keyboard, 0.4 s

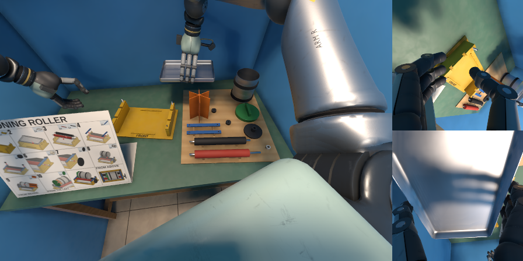R -37 363 612, -15 99 1, -1 1 -100, 126, tips 0 -84 140, 23 81 142, 0 81 142, -23 81 143. L -484 404 468, 38 85 38, 60 -53 60, 38, tips 0 29 145, 23 -27 147, 0 -27 147, -23 -27 146. Base. Head -27 54. Camera 1414, 0 81 59, 100 0 0

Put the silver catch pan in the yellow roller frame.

R> a89 f9 s55 e1
